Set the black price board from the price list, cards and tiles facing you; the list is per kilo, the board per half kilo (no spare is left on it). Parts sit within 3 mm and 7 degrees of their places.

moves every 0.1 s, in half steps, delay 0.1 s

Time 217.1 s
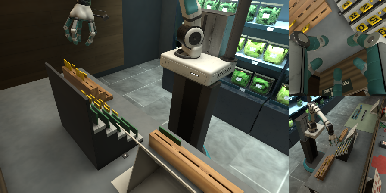C533 R429564463483597483429476434065t500460647i538488647m524533647r476533646l462488646e537480497

hold
hold
hold
hold
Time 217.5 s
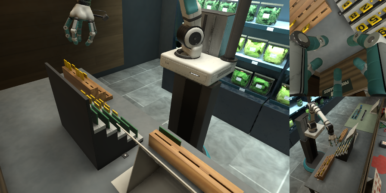C533 R429564463483597483429476434065t500460647i538488647m524533647r476533646l462488646e537480497

done
